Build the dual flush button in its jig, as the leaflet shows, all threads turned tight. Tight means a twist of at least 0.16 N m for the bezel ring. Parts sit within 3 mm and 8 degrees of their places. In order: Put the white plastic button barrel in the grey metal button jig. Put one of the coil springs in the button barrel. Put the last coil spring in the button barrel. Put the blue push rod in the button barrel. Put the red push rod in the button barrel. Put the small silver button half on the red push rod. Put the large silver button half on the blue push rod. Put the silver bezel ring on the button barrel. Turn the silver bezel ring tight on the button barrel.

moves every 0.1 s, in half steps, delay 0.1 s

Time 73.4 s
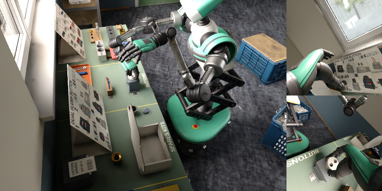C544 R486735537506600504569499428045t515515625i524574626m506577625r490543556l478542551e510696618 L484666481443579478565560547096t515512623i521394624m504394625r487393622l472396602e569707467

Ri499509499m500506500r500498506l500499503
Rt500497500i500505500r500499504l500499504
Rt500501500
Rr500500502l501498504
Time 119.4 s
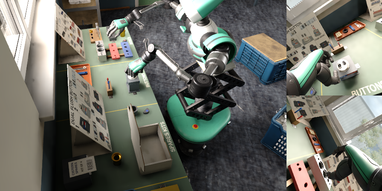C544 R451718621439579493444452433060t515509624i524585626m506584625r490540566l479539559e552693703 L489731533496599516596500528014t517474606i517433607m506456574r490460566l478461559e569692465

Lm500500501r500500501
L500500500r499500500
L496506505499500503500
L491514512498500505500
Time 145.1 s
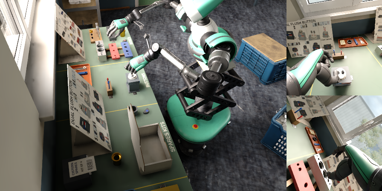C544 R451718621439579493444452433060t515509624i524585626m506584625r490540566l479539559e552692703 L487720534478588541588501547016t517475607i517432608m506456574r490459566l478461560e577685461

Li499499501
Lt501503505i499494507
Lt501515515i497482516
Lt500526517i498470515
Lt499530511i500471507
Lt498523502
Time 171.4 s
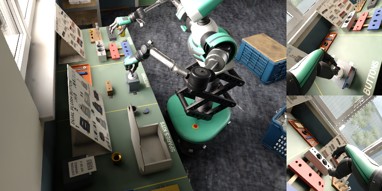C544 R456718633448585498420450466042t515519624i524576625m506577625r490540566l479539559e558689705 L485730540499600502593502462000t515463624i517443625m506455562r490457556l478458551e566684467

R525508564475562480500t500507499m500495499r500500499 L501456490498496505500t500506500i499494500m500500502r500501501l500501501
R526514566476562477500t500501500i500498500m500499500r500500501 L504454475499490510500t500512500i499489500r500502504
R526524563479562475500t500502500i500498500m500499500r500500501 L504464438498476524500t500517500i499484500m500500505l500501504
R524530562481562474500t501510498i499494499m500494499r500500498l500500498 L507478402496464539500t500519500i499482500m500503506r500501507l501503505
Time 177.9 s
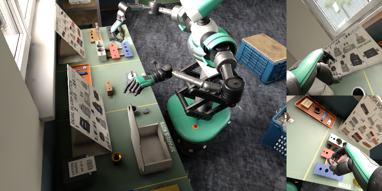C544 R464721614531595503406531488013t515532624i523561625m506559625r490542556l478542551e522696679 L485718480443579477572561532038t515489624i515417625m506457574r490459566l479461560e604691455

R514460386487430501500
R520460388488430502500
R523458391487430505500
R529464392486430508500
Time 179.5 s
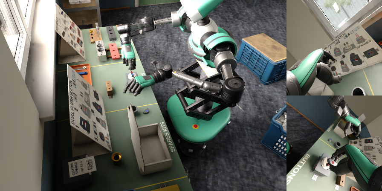C544 R486722540500600500524500403013t515532624i523561625m506559625r490542556l478542551e509704633 L485718480443579477572561532038t515489624i515417625m506457574r490459566l479461560e604691455

R500500500500500500500
hold
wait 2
R500500500502494503500
R501502497503486505500
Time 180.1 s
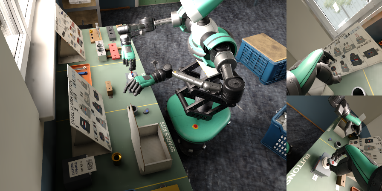C544 R486722540500600500524500403013t515532624i523561625m506559625r490542556l478542551e509704633 L485718480443579477572561532038t515489624i515417625m506457574r490459566l479461560e604691455

R501504497503486505500
R501506497
R500506500
R501506502
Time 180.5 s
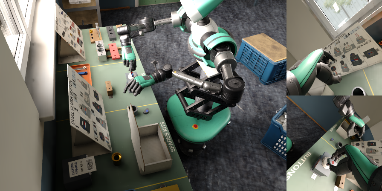C544 R486723539497600502531503405013t515532624i523561625m506559625r490542556l478542551e509704632 L485718480443579477572561532038t515489624i515417625m506457574r490459566l479461560e604691455

R501506502
R500506500
R500508500t501514495m500494498r500501500
R500508500
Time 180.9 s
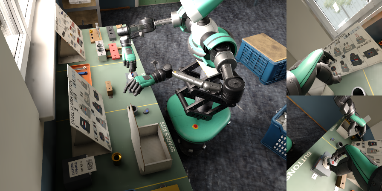C544 R486725539497600502531502405013t515532624i523561625m506559625r490542556l478542551e509705632 L485718480443579477572561532038t515489624i515417625m506457574r490459566l479461560e604691455

R500500500
hold
hold
hold
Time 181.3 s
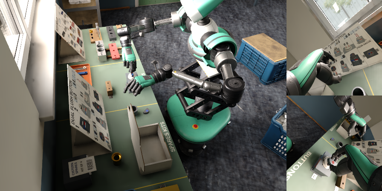C544 R486725539497600502531502405013t515532624i524561625m506560626r490543556l478542551e509705632 L485718480443579477572561532038t515489624i515417625m506457574r490459566l479461560e604691455

hold
hold
hold
R501498502
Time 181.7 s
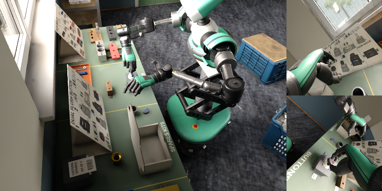C544 R486725539497600502530502405013t515532624i524561625m506560626r490543556l478542551e509705632 L485718480443579477572561532038t515489624i515417625m506457574r490459566l479461560e604691455

R499498503
hold
R498498501
R499500503
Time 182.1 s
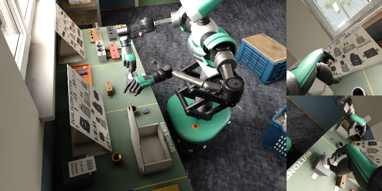C544 R485725540497600502530502405013t515533624i524561625m506560626r490543556l478542551e509705632 L485718480443579477572561532038t515489624i515417625m506457574r490459566l479461560e604691455

R501502502
R500506500
R500508500
R500512500
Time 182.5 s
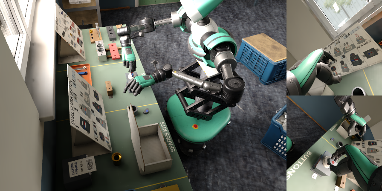C544 R485725540497600501530502405013t515532624i524561625m506560625r490543556l478542551e509705632 L485718480443579477572561532038t515489624i515417625m506457574r490459566l479461560e604691455

R500498500
hold
hold
hold
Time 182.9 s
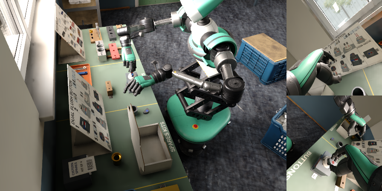C544 R485725540497600502530502405013t515532624i523560625m506560626r490543556l478542551e509705632 L485718480443579477572561532038t515489624i515417625m506457574r490459566l479461560e604691455

hold
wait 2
R500498500
hold
R499498498
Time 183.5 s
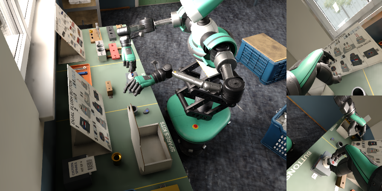C544 R485725540497600502530502405013t515532624i524561625m506560626r490543556l478542551e509705632 L485718480443579477572561532038t515489624i515417625m506457574r490459566l479461560e604691455

hold
R500502500t502513496m500493497
R502506499
R500510500
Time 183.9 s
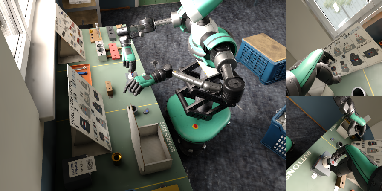C544 R485725540497600502530502405013t515532624i524561625m506560626r490543556l478542551e509705632 L485718480443579477572561532038t515489624i515417625m506457574r490459566l479461560e604691455

R500510500
R501508502
R501506502
hold
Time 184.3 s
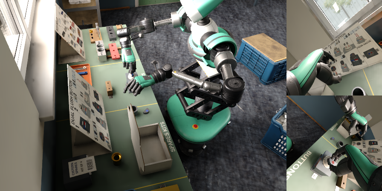C544 R485727540497600502531502405013t515532624i524561625m507560626r490543556l478542551e510706632 L485718480443579477572561532038t515489624i515417625m506457574r490459566l479461560e604691455

hold
R500500500t502511497i499495498m499494497 L520518503513492490500
Rt501504499i500498499m500498499 L539540504527484483500
Rt500499500i500501500m500501500 L556556505538476474500
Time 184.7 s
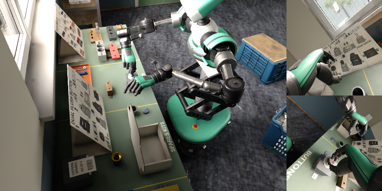C544 R485727540497600501530502405013t516532624i523561625m506559625r490543556l478542551e510706632 L488720481447582480573556538038t515489624i515417625m506457574r490459566l479461560e606691455

R500496500i500501500m500502500 L560562505544474468500
R500482500t500498500i500502500m500502500 L560562505546474463500
R501466502t500498500i500502500m500502500 L556560505542476460500
R500450509497502504500t500497500i500503500m500503500 L546562504535478464500
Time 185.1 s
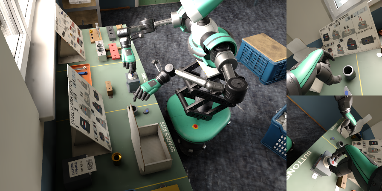C544 R485726540497600502530502405017t515530624i524563625m506562625r490543556l478542551e510705632 L499732482466594496574529561038t515489624i515417625m506457574r490459566l479461560e608691455

R499442523495504507500t500499500m500504500r500499502l500499502 L534566504529482470500
R495436556487512519500r500497504l500499503 L518564504517490481500
R491436590479518528500r500498506l501498506 L506554506
R490438613474522535500r500499504l501499503e522510641 L500532504
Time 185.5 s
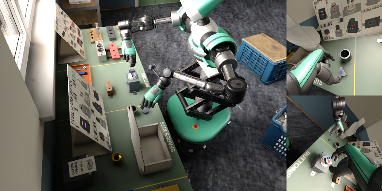C544 R484715544491600498527500404022t515528624i524565625m507566625r490542558l478541552e509702637 L507745483486598513568501573038t515489624i515417625m506457574r490459566l479461560e607691455

R491440622474522535500e537508644
R490452625476524532500t500499500r500500502l500500502e553508640
R488464626479524528500e572508636
R486482627482524526500r500500502
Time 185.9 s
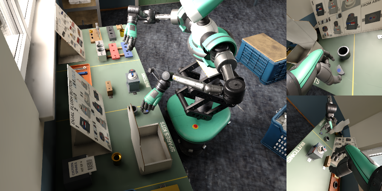C544 R481703568466592483512487402022t515528624i524565625m507566625r490541562l478540556e516705666 L507749484486598513568500573038t515489624i515417625m506457574r490459566l479461560e606692455

R487492624483524523500r500500502l500500502
R490500604487520519500r500500502
R492500576491514512500r500500502l501500501
R495500540497508506500l501499501
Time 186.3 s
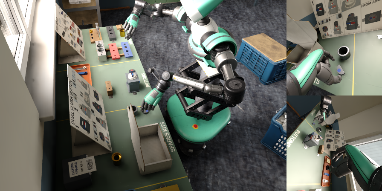C544 R478700594447582479499475403023t515527624i524565625m507566625r490540565l478540559e539702694 L507749484486598513568500573038t515489624i515417625m506457574r490459566l479461560e606692455

R497500515
hold
hold
hold
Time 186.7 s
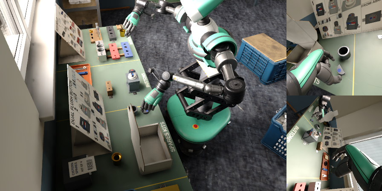C544 R477700597445581480497474403023t515527624i524565625m507566625r490540566l479539560e541701696 L507749484486598513568500573038t515489624i515417625m506457574r490459566l479461560e606692455

hold
L497512504501488502500t500499500i500501500
L495526507503478501500t500494500i500505500r500500499l500499499
L496532509502478499500t500498500i500502500r500501500l500499500
L497528506500486500500
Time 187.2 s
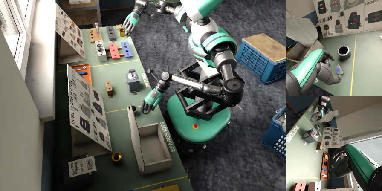C544 R477700597445581480497474403023t515527624i524565625m507566625r490540566l479539560e541701696 L506752485485598512561500579033t515487624i515419625m506457574r490459566l478461559e602694455

L496526505
L497524502500498500500
L498516501
hold
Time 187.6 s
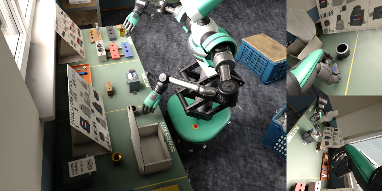C544 R477700597445581480497474403023t515527624i524565625m507566625r490540566l479539560e541701696 L506757485484598511558500582034t515487624i515419625m506457574r490460566l478460559e600695455

hold
hold
L500498500
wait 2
L500498500
hold
L500498500
hold
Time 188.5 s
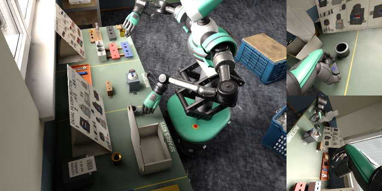C544 R477700597445581480497474403023t515527624i524565625m507566625r490540566l479539560e541701696 L506758485484598511558500582034t515487624i515419625m506457574r490460566l478460559e600695455

Lt500498500i500503500
Lt500496500i500505500
Li500505500
Lt500496500i500505500
Lt500496500i500505500
Li500505500
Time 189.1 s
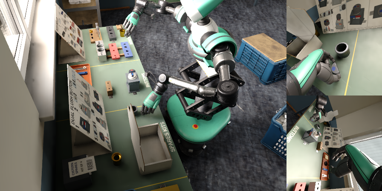C544 R477700597445581480497474403023t515527624i524565625m507566625r490540566l479539560e541701696 L506758485484598511558500582028t515483624i515424625m506457574r490460566l478460559e600695455

Lt500497500i500505500
Lt500498500i500502500
Lt501494500i501506499m500500499r500499498l501500499
Lt501489499i501510498m500500497r500500497l501500497
Lr500500497
Lt500488498i501512498m500500497r500500497
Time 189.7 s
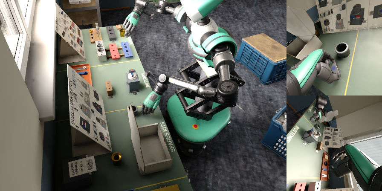C544 R477700597445581480497474403023t515527624i524565625m507566625r490540566l479539560e541701696 L506758485484598511558500582023t515480624i515428625m506457572r490460564l479460558e600695455

Lt500488498m500500497r500500497l500500498
Lm500500497r500500497l500500498
Lm500500497r500500497l500500498
Lt501488498m500500497r500500497l500499498
hold
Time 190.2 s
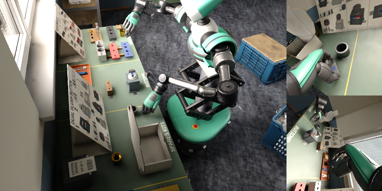C544 R477700597445581480497474403023t515527624i524565625m507566625r490540566l479539560e541701696 L506758485484598511558500582023t515480624i515428626m506457567r491460560l479460554e600695455

Lm500500497r500499498l500499498
hold
hold
Lm500499499r499499499l500499498
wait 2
L501478502m500499499r500498499
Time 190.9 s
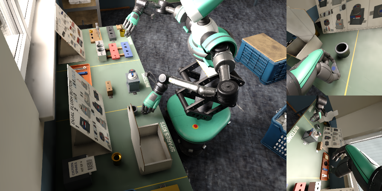C544 R477700597445581480497474403023t515527624i524565625m507566625r490540566l479539560e541701696 L506758485484598511558500582023t515480624i515428626m506456563r490459557l478458551e600695455

L499456507498504501500e502484499
L487436535495514507500
L477428566491524512500
L469426591487532514500
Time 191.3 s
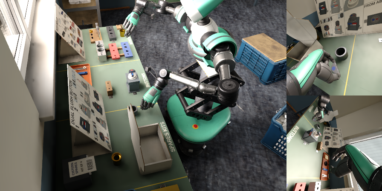C544 R478700597445581480497474403023t515527624i524565625m507566625r490540566l479539560e541701696 L504749490482598510562503578024t515480624i515428626m506455562r490457556l478458550e600693455

L461426602487538514500
L460426608490542510500e433484515
L460426608495544503500e428478520
L457426607502544495500e424472524
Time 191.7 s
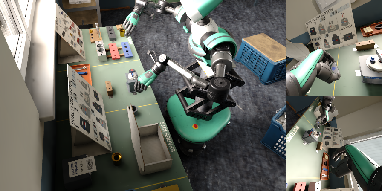C544 R477700597445581480497474403023t515527624i524565625m507566625r490540566l479539560e541701696 L496734510476597508580515558024t515480624i515428626m506455562r490457556l478458550e589691457

L456428605507546487500
L457436602508544482500
L460452591507540480500
L474494560507526487500
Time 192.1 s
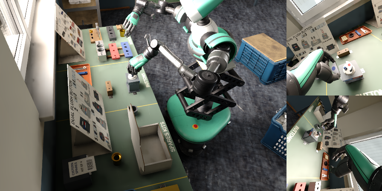C544 R477700597445581480497474403023t515527624i524565625m507566625r490540566l479539560e541701696 L488720531490598517595504531023t515480624i515428626m506455562r490457556l478458550e572686463

L489530525504512495500
L499536503
hold
hold
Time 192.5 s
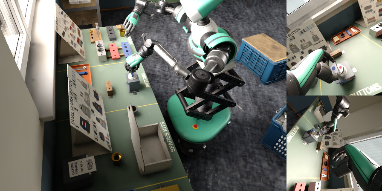C544 R477700597445581480497474403023t515527624i524565625m507566625r490540566l479539560e541702696 L486724537496598519597499523023t515480624i515428626m506455562r490457556l478458550e566687467

hold
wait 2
L499502498
L499504498502500499500
L501508497
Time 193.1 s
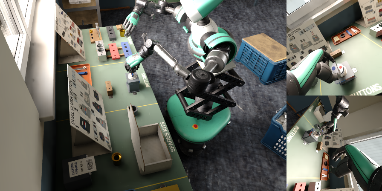C544 R477700597445581480497474403023t515527624i524565625m507566625r490540566l479539560e541701696 L486724537496598519597500523023t515480624i515428626m506455562r490457556l478458550e566687467

L501508497
L500508500e502496499
L499504503
hold
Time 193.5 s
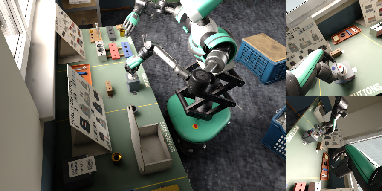C544 R477700597445581480497474403023t515527624i524565625m507566625r490540566l479539560e541701696 L486726537496598520597499523023t515480624i515428626m506455562r490457556l478458550e567687466

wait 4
L501500502
hold
L501504502
L500506500
L500508500
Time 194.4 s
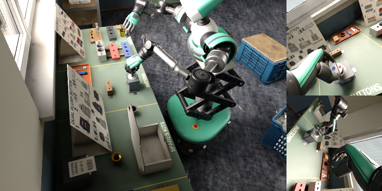C544 R477700597445581480497474403023t515527624i524565625m507566625r490540566l479539560e541701696 L486726537496598520597499523023t515480624i515428626m506455562r490457556l478458550e567687467

L502508499
L502508499
L500508500
L500506500
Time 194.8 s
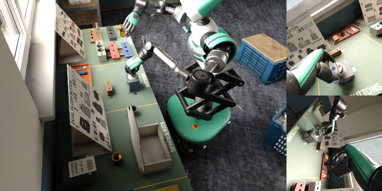C544 R477700597445581480497474403023t515527624i524565625m507566625r490540566l479539560e541701696 L486728537496598520597499523023t515480624i515428626m506455562r490457556l478458550e567688466

hold
hold
hold
Lt501494499i501506499
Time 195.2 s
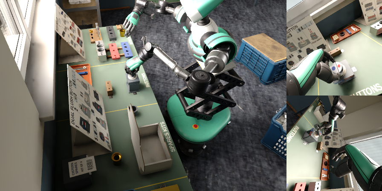C544 R477700597445581480497474403023t515527624i524565625m507566625r490540566l479539560e541701696 L486729537496598520597499523023t515480624i515428626m506455562r490457556l478458550e567688466

Lt501500500i500501500
Lt500501500i500499500
Lt500501500i500498500
Lt499502500i500498500
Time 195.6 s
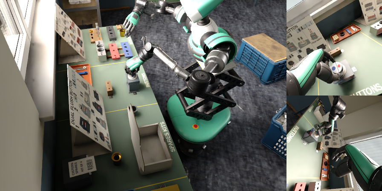C544 R477700597445581480497474403023t515527624i524565625m507566625r490540566l479539560e541701696 L486729537496598520597499523026t515482625i515427626m506455562r490457556l478458550e567688466

Lt499503500i500497500
Lt500506500i500493500m500501504r500501504l500501503
L500498500t500504500i500494500m500502507
Lt500502500m500501508r500502507l501502506
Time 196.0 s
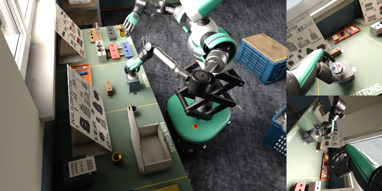C544 R477700597445581480497474403023t515527624i524565625m507566625r490540566l479539560e541701696 L486729537496598520597499523032t515486625i515422626m506456565r490458558l478459552e567688466

Lm500500506r500500504l500501503
Lm500500505r500499503
Lr500500502l500500502
L500490500
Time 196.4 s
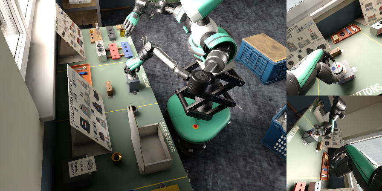C544 R477700597445581480497474403023t515527624i524565625m507566625r490540566l479539560e541701696 L486729537496598520597499523034t515487625i515419626m506457573r490458563l478460556e567688466

L501474502
L504458495497504504500r500501501l500500502
L509452483493510508500r500501501
L517460465486522517500r500501501l501500501
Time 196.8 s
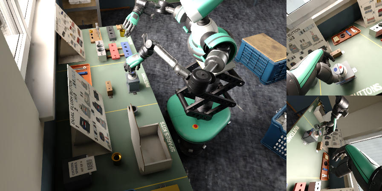C544 R477700597445581480497474403023t515527624i524565625m507566625r490540566l479539560e541701696 L486722536494598518598502520034t515487625i515419626m506457574r490459565l478460559e568686466

L526476444475536525500r500500501l501501501
L532488427468546532500
L536494420465550536500e622508456
L536496418464552534500e628504467
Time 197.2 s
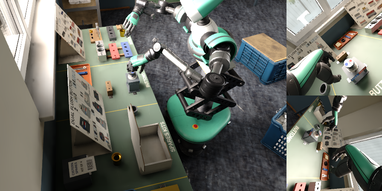C544 R477700597445581480497474403023t515527624i524565625m507566625r490540566l479539560e541701696 L491718522477597503596523488034t515487625i515419626m506457574r490460566l479461560e587687457

L538496417463552528500
L539496414460552523500
L538498412456552520500
L537500410454552517500
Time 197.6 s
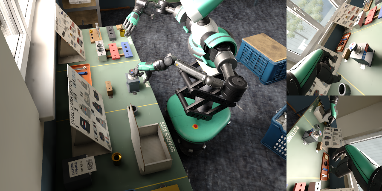C544 R477700597445581480497474403023t515527624i524565625m507566625r490540566l479539560e541701696 L498718504458590489579531448034t515487625i515419626m506457574r490460566l479461560e610688455

L535502411453552510500
L531502421456546507500
L527500437464538504500
L517500461477526504500
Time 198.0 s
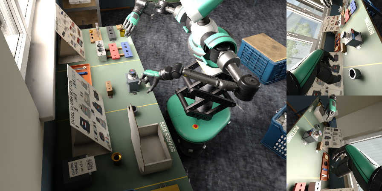C544 R477700597445581480497474403023t515527624i524565625m507566625r490540566l479539560e541701696 L503718489448583480559517421034t515487625i515419626m506457574r490460566l479461560e620688456

L508500482489512501500
hold
hold
hold
B500502501
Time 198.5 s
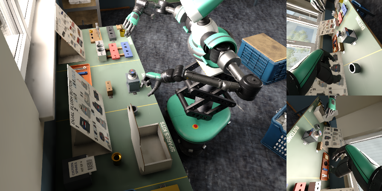C544 R477700597445581480497474403023t515527624i524565625m507566625r490540566l479539560e541701696 L505718485446581478552512415034t515487625i515419626m506457574r490460566l479461560e623688457

L500498500 B502510506
B504521512
B506532518
B507542524
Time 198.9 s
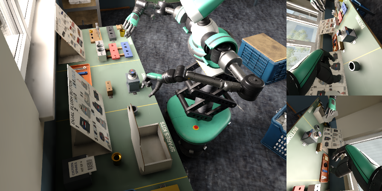C544 R477700592445581479498473404023t515527624i524565625m507566625r490540566l479539560e539701691 L507717481446581477553511416034t515487625i515419626m506457574r490460566l479461560e625688453

B509552530
B510559534
B511564537
B511568539
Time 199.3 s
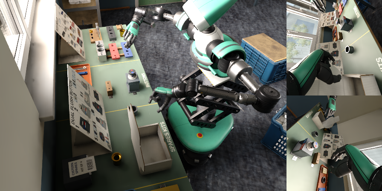C544 R479700560447581475506474404023t515527624i524565625m507566625r490540566l479539560e533701664 L517717452448581473560512421034t515487625i515419626m506457574r490460566l479461560e637688434

B511570540
B511570540
B511568539
B511565537
